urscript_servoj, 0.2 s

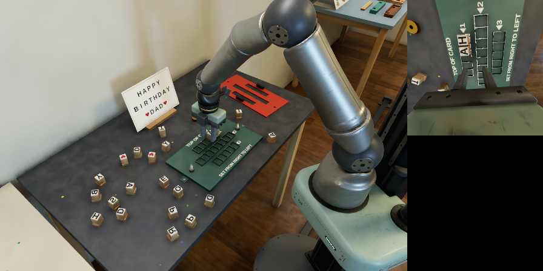R joints 28 31 -32 118 26 39 72, 299 -362 66, -1 0 -100, -51 86 1, 34. Torso joints 486. Base. Camera 594 367 786, -26 -69 -68, -93 36 0
servoj([0.4823, 0.5456, -0.5643, 2.0525, 0.4534, 0.6729, 1.2570])
rq_move(176)
set_torso([0.486])
set_base([0.000, 0.000, 0.0000])

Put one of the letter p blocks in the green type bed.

servoj([0.3304, 0.5042, -0.5613, 2.1237, 0.4429, 0.6359, 1.3654])
